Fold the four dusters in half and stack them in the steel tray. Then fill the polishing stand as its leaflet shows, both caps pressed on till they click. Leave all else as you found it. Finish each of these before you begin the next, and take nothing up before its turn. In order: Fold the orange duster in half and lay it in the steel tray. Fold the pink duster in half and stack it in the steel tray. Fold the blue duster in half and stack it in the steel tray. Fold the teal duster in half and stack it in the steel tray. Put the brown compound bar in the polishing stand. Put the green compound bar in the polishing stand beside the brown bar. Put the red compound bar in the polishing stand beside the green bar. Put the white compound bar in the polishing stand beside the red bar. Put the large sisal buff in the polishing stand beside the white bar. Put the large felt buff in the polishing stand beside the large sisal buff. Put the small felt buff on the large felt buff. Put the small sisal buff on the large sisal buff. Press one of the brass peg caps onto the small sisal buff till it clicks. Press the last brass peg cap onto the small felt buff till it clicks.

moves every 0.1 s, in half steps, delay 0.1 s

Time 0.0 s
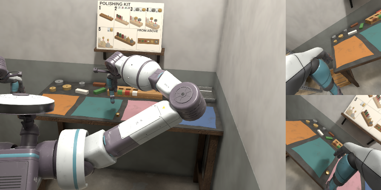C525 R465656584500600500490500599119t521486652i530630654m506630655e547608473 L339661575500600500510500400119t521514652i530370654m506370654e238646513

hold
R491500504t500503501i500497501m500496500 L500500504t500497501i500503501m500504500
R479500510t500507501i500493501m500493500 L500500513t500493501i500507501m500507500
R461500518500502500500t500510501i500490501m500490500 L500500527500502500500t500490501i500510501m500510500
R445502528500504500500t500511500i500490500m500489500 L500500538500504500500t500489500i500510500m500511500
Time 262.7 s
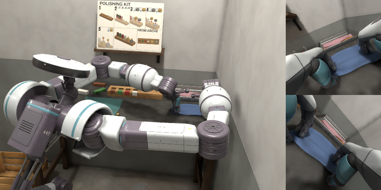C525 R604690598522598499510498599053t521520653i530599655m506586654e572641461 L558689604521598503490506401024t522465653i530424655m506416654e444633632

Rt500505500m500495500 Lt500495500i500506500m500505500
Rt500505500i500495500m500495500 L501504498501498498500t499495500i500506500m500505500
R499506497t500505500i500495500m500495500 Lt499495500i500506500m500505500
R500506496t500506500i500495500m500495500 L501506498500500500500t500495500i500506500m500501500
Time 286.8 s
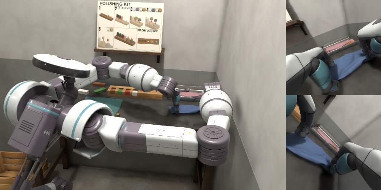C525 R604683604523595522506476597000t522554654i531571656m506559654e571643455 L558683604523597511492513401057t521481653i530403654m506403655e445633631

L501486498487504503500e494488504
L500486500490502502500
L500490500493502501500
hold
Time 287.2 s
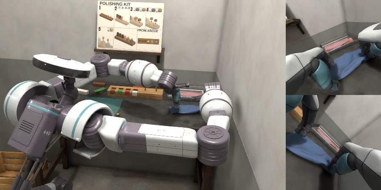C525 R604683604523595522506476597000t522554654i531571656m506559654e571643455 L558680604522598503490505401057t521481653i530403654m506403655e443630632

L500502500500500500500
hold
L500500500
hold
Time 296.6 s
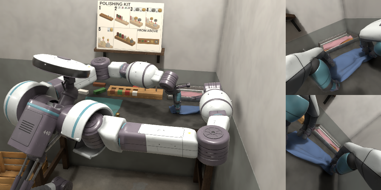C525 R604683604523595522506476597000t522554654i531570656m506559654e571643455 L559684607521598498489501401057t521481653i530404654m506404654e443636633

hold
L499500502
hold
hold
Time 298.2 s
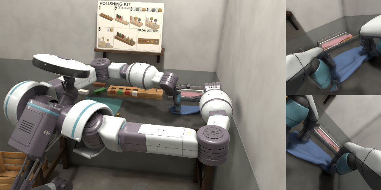C525 R604683604523595522506476597000t522554654i531570656m506559654e571643455 L560687608520598497489499401057t521481653i530404654m506404654e442637634

L500506500
L500510500
L500508500
L502504501
L503504499
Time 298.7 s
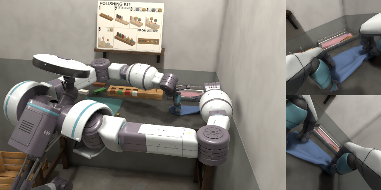C525 R604683604523595522506476597000t522554654i531570656m506559654e571643455 L560688608520598497489499401057t521481653i530404654m506404654e442638634

L501504498m499499501
hold
hold
hold
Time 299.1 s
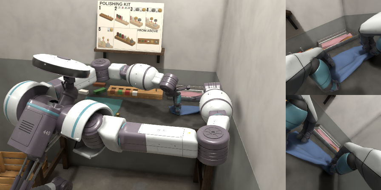C525 R604683604523595522506476597000t522554654i531570656m506559654e571643455 L560688607520598497489500401057t521481653i530404654m506403654e443638634

L499504497
L499504493
L497504487
L497504485
L497504485
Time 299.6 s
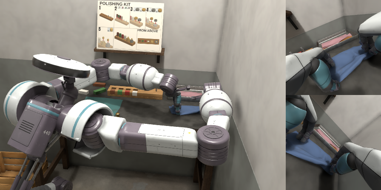C525 R604683604523595522506476597000t522554654i531570656m506559654e571643455 L560688606520598498489500401058t521481653i530404654m506401655e443638633

L498504486m500502500
L498504486m500503500
L498504486
L498504486m500504500
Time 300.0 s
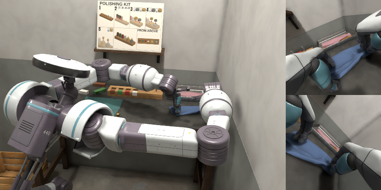C525 R604683604523595522506476597000t522554654i531570656m506559654e571643455 L559688603520598498489500401058t521481653i530404654m506401655e444638633

L498504486
L497504485m500504500
L497504485
L497504489
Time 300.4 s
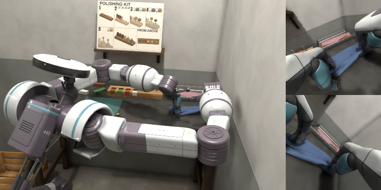C525 R604683604523595522506476597000t522554654i531570656m506559654e571643455 L559688601521598498489500401057t521481653i530404654m506403655e444638632

hold
hold
L501504498
hold
L499504497501498498500m500501500
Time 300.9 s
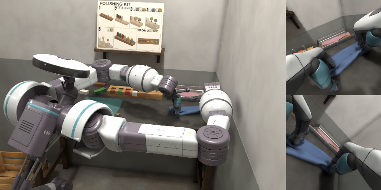C525 R604683604523595522506476597000t522554654i531570656m506559654e571643455 L558688599520598498489500401057t521481653i530404654m506404655e445638632

L496504498505498498500
L496504498507498499500
hold
hold
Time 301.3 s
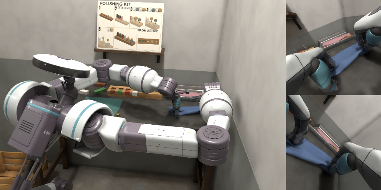C525 R604683604523595522506476597000t522554654i531570656m506559654e571643455 L558689599521598502490504401057t521481653i530404654m506405655e445638631

Lm500500499
Lm500499499
L499502502t500496500i500503500m500504500
Lt500495500i500504501
L500500504t500495500i500505501
Lt500495500i500505500m500505500
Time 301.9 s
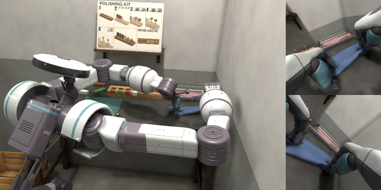C525 R604683604523595522506476597000t522554654i531570656m506559654e571643455 L558689600521598502490504401052t521479653i530406655m506406654e445638632

L501502503t500496500i500507500m500505500
L501502503t500496500i500507500m500505500
L501502503t500496500i500506500m500505500
L501502503t500495500i500507500m500505500
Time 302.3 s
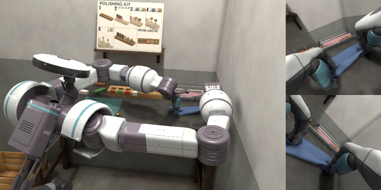C525 R604683604523595522506476597000t522554654i531570656m506559654e571643455 L558689600521598502490504401041t522474653i530413655m506411654e445638632

L501502503t500495500i500507500m500505500
L501502503t500495500i500506500m500505500
L501502503t500495500i500507500m499505500
L501502503t500495500i500507500m499505500
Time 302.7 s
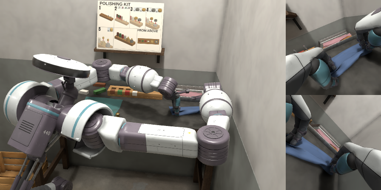C525 R604683604523595522506476597000t522554654i531570656m506559654e571643455 L558689601521598502490504401029t522468654i530421655m506416654e445638632

L501502503500500500500t500495500i500507500m500505500
L501502503503500499500t500495500i500507499m500505500
Lt499495500i500507499m500505500
L502502501t499494500i500506500m500505500
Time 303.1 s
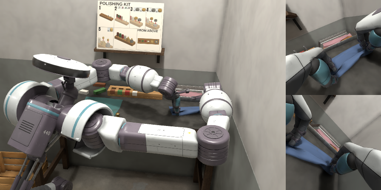C525 R604683604523595522506476597000t522554654i531570656m506559654e571643455 L558689602521598503490505401017t522462654i530430655m506421654e444638632

L501502503500498500500t500494500i500505500m500505500
L501504503502498501500t500494500i500506500m500505500
Lt500494500i500505499m500505500
L500502500t500494499m500505500
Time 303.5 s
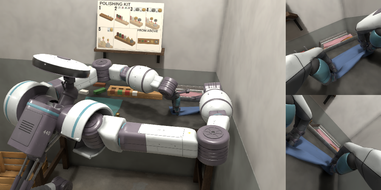C525 R604683604523595522506476597000t522554654i531570656m506559654e571643455 L558689603521598504491506401005t521456654i530436655m506426655e445638632

L499504502t500492499m500500499
Lt500493498i500505498m500501499
Lt501485495i499511496m500503498
L500502500t502477492i499516494m500507498
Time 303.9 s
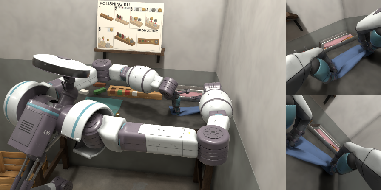C525 R604683604523595522506476597000t522554654i531570656m506559654e571643455 L558689603521598504491506401002t521454654i530435656m506429654e445638632

Lt502475491i498518493
Lt503476491
Lm501504499
Lt505476491i501519493
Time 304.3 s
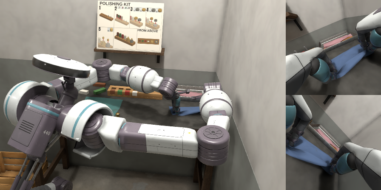C525 R604683604523595522506476597000t522554654i531570656m506559654e571643455 L558689603521598504491506401000t519453654i528435655m506433653e445638632

hold
L500500500t505475491
R502496501 L502494501501500498500
R502492501 L501488503
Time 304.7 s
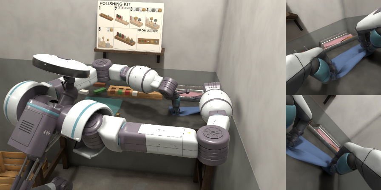C525 R604683604523595522506476597000t522554654i531570656m506559654e571643455 L558689603521598504491506401000t520454654i530436655m506433653e445638632

R500486500 L500480504503500499500m500504498e498484499
R499482502 L499474506e496478500
R501480503 L501468507503500499500e496476498
R503478504 L500464509504500500500e497474496
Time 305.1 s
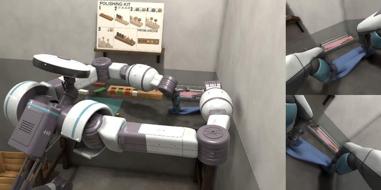C525 R604680604523595522506476597000t522554654i531570656m506559654e571642455 L558685604522597506491508401000t520454654i530436655m506433653e444635632

R502476505500498500500 L500464509504500500500e495452493
R500474504 L502464510503500499500e493446492
R502470505 L501464512503500499500e491458495
R501470507 L500466513503500499500e492472498
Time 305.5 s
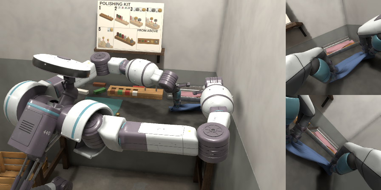C525 R604675605523595522505476597000t522554654i531570656m506559654e571640457 L558677606522597508491511401000t520454654i530436655m506434653e443626631

R500472509 L500464513504498497500
R503468508 L500462513504498497500
R503468508 L501464512
R502468510 L502466514503500499500
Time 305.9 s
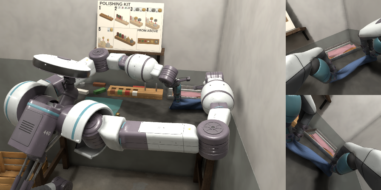C525 R604669606523595522505476597000t522554654i531570656m506559654e571639459 L558669609523597511492513401000t520454654i530436655m506434653e442621630

R501470512 L502468514504500500500
R501470512 L501468516505500498500
R501470512 L503468515e496478495
R501470512 L502470517503498499500
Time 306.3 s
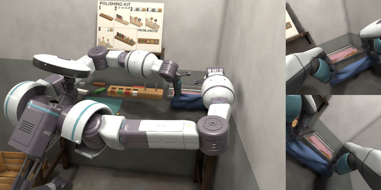C525 R605662609523595522506476597000t522554654i531570656m506559654e572636462 L559662612524596513492516402000t520454654i530436655m506434653e441618630

R502470514 L502470519503498499500
R502472517 L502470519505500498500
R502472519502500501500 L502470521505500498500
R501470521503500499500 L502470523504498500500
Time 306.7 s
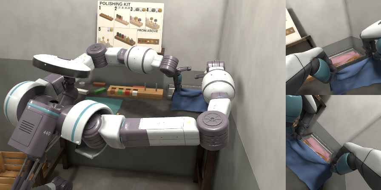C525 R605656612523595522506476597000t522554654i531570656m506559654e572633466 L559656616524596516493518402000t520454654i530436655m506434653e439614629

R504470522 L502472526504498500500
R502470526503500499500 L502474526e492482498
R501474528 L503474529505500498500
R501476528 L501474528505498498500
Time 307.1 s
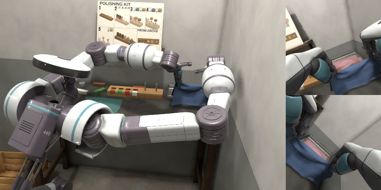C525 R606649617523594523505475597000t522554654i531570656m506559654e572629471 L560650622524595519494521402000t520454654i530436655m506434653e438611629

R502480530503500499500 L501482528504498500500
R505484530e502498526 L504486531504500500500
R503488529503498499500e502498526 L504488531505500498500e496508507
R503492529504498500500 L504490531505498498500e496510507
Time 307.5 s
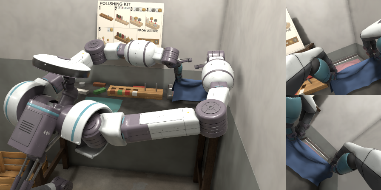C525 R606645623523594525505473596000t522554654i531570656m506559654e572627477 L561645628524594522494524403000t520454654i530436655m506434653e437609629

R503492533 L503494533505498498500e495506506
R502492535505500498500 L503490533505498498500
R502492535505500498500 L502492535505498498500
R504494536505498498500 L504492536506500496500
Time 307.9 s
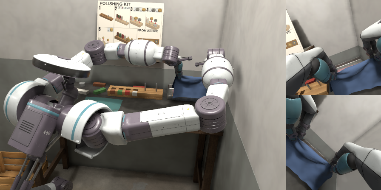C525 R607643630523593528504471596000t521554654i531570656m506559654e573625483 L562643635525593526496528404000t520454654i530436655m506434653e437610630

R504496536504498500500 L503494538506500496500
R505496539504500500500 L503496538505498498500
R503496538505500498500 L504498536505498498500
R504498536505500498500 L503498533505498498500e496500503
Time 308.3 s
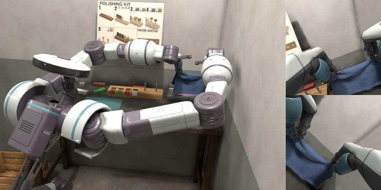C525 R608641638523592531503468595000t521554654i531570656m506559654e572624489 L562641644526592530497532405000t520454654i530436655m506434653e436611631

R504500536507498499500 L502500535507498499500e496494500
R504500536507498499500 L504498536507500499500e498504504
R504502536507500499500 L504502536505500498500e500516509
R503500538507500499500 L504502536505498498500e501516507
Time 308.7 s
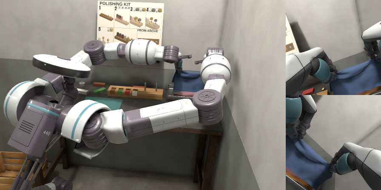C525 R609641646523591535502464593000t521554654i531570656m506559654e572624495 L563641651527590535498536407000t520454654i530436655m506434653e435611631

R504502536505498498500 L502502535507498499500
R505504534505498498500 L505502534507498499500
R505500534507498499500e500512527 L504502536507498499500e504522506
R504500536507500499500 L505502534507498499500e502534510
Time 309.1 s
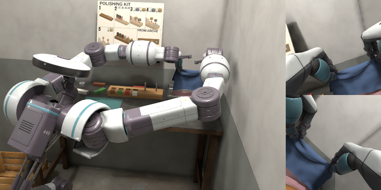C525 R610642654524589539501460592000t521554654i531570656m506559654e572624501 L564641659527588539500540408000t520454654i530437655m506434653e435614632

R504504536507500499500 L505504534507500499500
R504502536507498499500 L504502536507498499500
R505500534507498499500 L503500533507498499500
R503502533507498499500 L505502530505500498500
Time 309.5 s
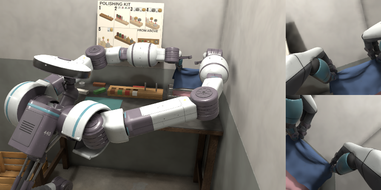C525 R611642662523587543500455589000t521554654i531570656m506559654e571626508 L565642667526586543501545411000t520454654i530437655m506434653e436619634

R505506534507500499500 L503504533505498498500
R504508536507500499500 L503508533507498499500
R503512533507498499500 L504510531507500499500e503504499
R504514531507498499500 L504512531505500498500e501510503
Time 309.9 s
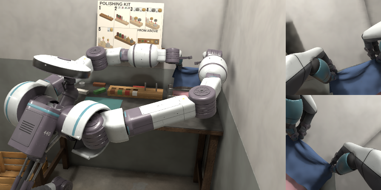C525 R612643670523585548499451587000t521554654i531570656m506559654e571628514 L566643674526584547502548413000t520454654i530437655m506434653e437620634

R504514531508498497500 L504512531505498498500e504526505
R504518531507500499500 L504518531505498498500e505538507
R505518530507500499500 L504516527505498498500
R503518524 L504516522504500500500
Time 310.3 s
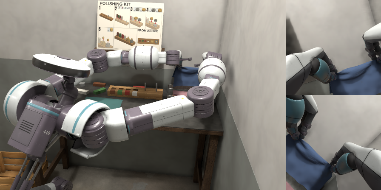C525 R613645677523582552498447585000t521554654i531570656m506559654e570631519 L567645681527582551504552414000t520454654i530437655m506434653e438625635

R502508517505500498500 L502508517504500500500
R500504509 L500506509
R501504503 L501502503503500499500
hold
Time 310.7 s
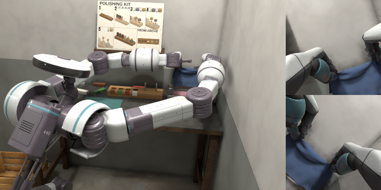C525 R613648681524580555497444583000t521554654i531570656m506559654e570633523 L568648685526581553504554416000t520454654i530437655m506434653e438627635

R500500500
hold
hold
hold
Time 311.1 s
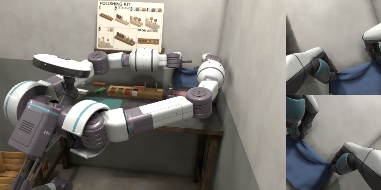C525 R613648681524580555497444583000t521554654i531570656m506559654e570633523 L568648685527580553504554416000t520454654i530437655m506434653e438628635

hold
hold
hold
hold
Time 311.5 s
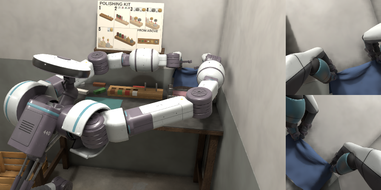C525 R613648681524580555497444583000t521554654i531570656m506559654e570633523 L568648685527580553504554416000t520454654i530437655m506434653e438628635

hold
hold
hold
hold
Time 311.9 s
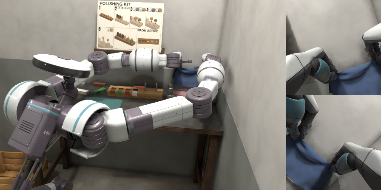C525 R613648681524580555497444583000t521554654i531570656m506559654e570633523 L568648685527580553504554416000t520454654i530437655m506434653e438628635

hold
hold
R500504500499498502500 L499504502
R500508500 L500508504
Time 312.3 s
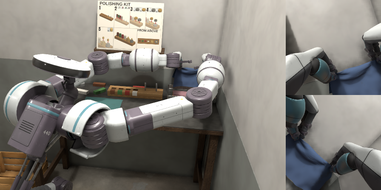C525 R613648681524580555497444583000t521554654i531570656m506559654e570633523 L568648685527580553504554416000t520454654i530437655m506434653e438628635

R500514500 L500514504
R500516500 L500518504
R498518499 L500520504502498501500
R498520499 L501518503
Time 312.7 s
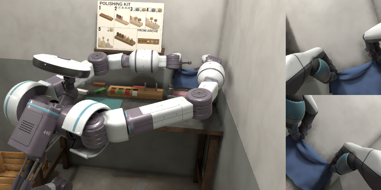C525 R613651681523581555497444583000t521554654i531570656m506559654e570635523 L568651686527580553504554416000t520454654i530437655m506434653e438629636

R499518497 L501516498
R501514494 L499516497
R498512490 L497514492
R497510485497500501500 L498512486498500499500
